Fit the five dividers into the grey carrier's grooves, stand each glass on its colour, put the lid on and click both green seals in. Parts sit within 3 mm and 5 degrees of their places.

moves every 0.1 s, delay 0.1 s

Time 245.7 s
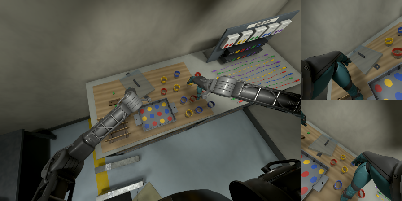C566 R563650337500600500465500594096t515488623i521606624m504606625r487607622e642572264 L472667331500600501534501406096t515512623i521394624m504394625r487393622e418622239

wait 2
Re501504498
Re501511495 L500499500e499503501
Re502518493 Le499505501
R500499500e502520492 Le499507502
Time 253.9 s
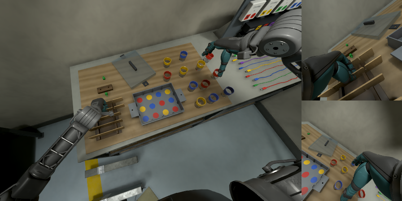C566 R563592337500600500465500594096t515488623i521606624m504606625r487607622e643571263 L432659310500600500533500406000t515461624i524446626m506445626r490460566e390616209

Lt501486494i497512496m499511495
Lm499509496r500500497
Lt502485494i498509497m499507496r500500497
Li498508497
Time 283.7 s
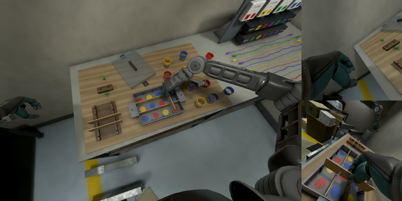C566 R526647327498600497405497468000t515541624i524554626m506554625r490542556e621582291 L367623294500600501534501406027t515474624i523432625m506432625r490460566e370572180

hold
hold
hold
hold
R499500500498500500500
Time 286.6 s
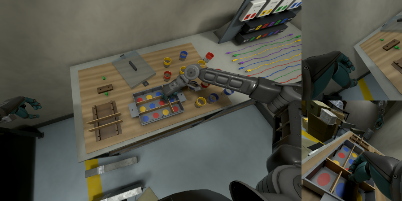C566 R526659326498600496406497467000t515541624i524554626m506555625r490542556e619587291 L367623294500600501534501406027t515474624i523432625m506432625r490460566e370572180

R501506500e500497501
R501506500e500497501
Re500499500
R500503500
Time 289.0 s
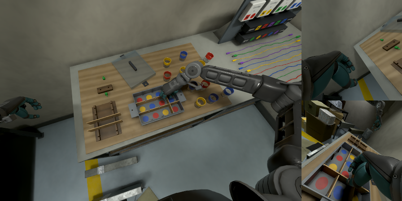C566 R523650325498600497404497472020t515529624i524564625m506564625r490540566e620584292 L367623294500600501534501406027t515474624i523432625m506432625r490460566e370572180

R463498482500519499500e490498509
R461500481500520500500
R460500482500520500500
R460500481500520500500
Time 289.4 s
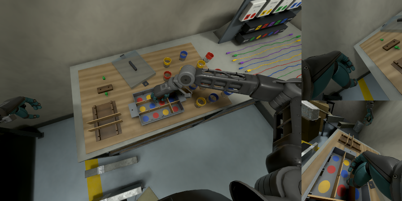C566 R510649319499600497400499494020t515529624i524564625m506564625r490540566e617583294 L367623294500600501534501406027t515474624i523432625m506432625r490460566e370572180

R460500481500520500500
R460500481500520500500
R460500481500520500500
R460500481500520500500
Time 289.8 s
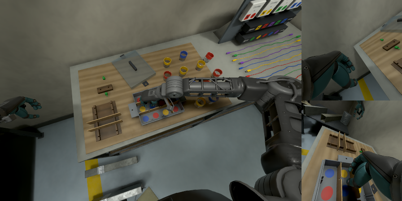C566 R494649312499600498402499521020t515529624i524564625m506564625r490540566e607587299 L367623294500600501534501406027t515474624i523432625m506432625r490460566e370572180

R460500481500520500500
R460500481501520500500
R460499482501521500500e450518508
R460500482500521499500
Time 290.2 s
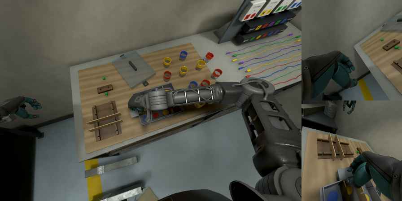C566 R477649303499600499413499550020t515529624i524564625m506564625r490540566e586598304 L367623294500600501534501406027t515474624i523432625m506432625r490460566e370572180

R460500482500520499500
R460500481500520499500
R460500480501520500500
R460500480501520500500
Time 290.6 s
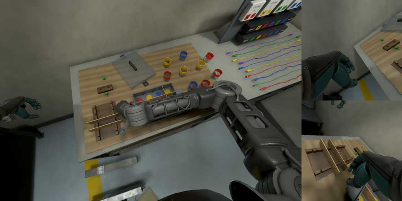C566 R463649297500600499428500570020t515529624i524564625m506564625r490540566e569603304 L367623294500600501534501406027t515474624i523432625m506432625r490460566e370572180

R460500481500519499500e441508486
R461500481500519499500e441505482
R464500483501519499500e446503480
R469501484501518500500e452499480
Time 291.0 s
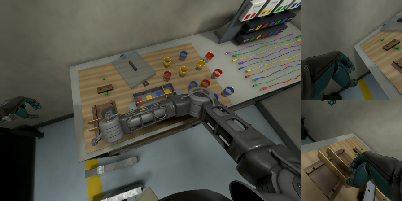C566 R445649288500600500452500588020t515529624i524564625m506564625r490540566e540608296 L367623294500600501534501406027t515474624i523432625m506432625r490460566e370572180

R476504489500514500500e464492487
R484510493e478492492
R492512497500502500500
R497507498
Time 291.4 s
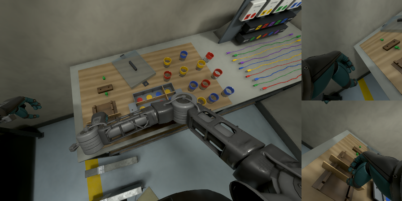C566 R436652284501600500467500594020t515529624i524564625m506564625r490540566e530606292 L367623294500600501534501406027t515474624i523432625m506432625r490460566e370572180

hold
hold
hold
hold
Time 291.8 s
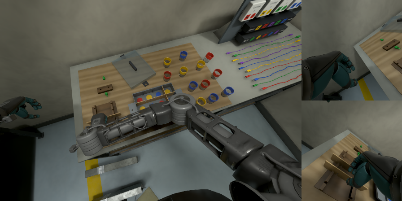C566 R436653284500600500467500594020t515529624i524564625m506564625r490540566e530606292 L367623294500600501534501406027t515474624i523432625m506432625r490460566e370572180

R498508503500501500500t500505500i500496500m500496500
R497515505
R497519505500501500500t500505500i500496500m500496500
R498517503t500504500i500496500m500496500
R499511501t500504500i500496500m500496500
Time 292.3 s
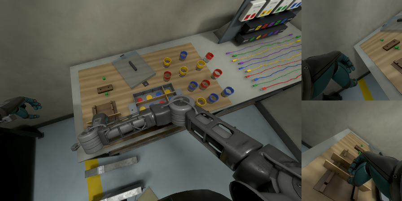C566 R435657285500600500468500595011t515534624i524560625m506560625r490540566e529607290 L367623294500600501534501406027t515474624i523432625m506432625r490460566e370572180

R500505500t500504500i500496500m500496500
Rt500504500i500495500m500496500
Rt500504500i500495500m500496500
Rt500501500i499495500m500495500
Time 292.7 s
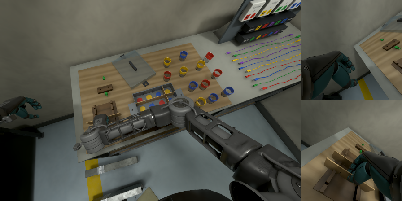C566 R435660286500600500468500595002t515538624i524555625m506556625r490540566e530609290 L367623294500600501534501406027t515474624i523432625m506432625r490460566e370572180

Rt500504498i499499499m500499499
Rt501510496i498497498m500498498r500500498
Rt502517494i498495497m499496497r500500497
Ri498493497m499494497r500500497
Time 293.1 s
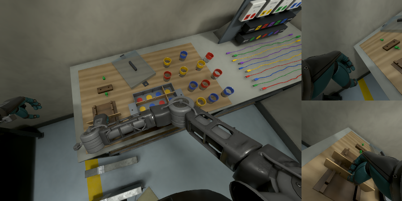C566 R435660286500600500468500595000t515540624i523554625m507554625r490540565e530609290 L367623294500600501534501406027t515474624i523432625m506432625r490460566e370572180

R500493500m499493497r500500497
R500481500r500500497
R504467502r500500497e501487510
R511459506500499500500r500500497e508481517
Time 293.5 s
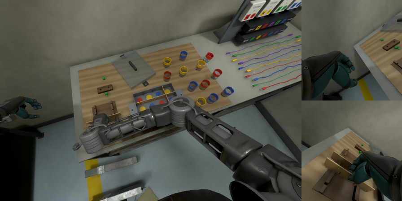C566 R435657286500600500468500595000t515541624i523554625m506554625r490540561e530608290 L367623294500600501534501406027t515474624i523432625m506432625r490460566e370572180

R517463509500494500500e517479522
R519478510500487500500t501514495r500501498e526485522
R522492510500482500500e535491521
R528499512500480500500e545494520
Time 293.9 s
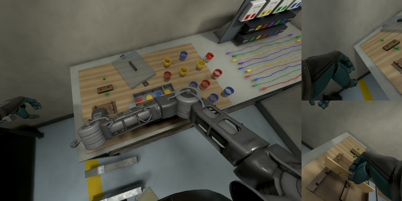C566 R440644288500600500461500592000t515541624i523554625m506554625r490541558e536601298 L367623294500600501534501406027t515474624i523432625m506432625r490460566e370572180

R533500515500479501500r500501499e552493519
R534500517501479501500
R534500517501480501500
R534500516500480500500r499501499
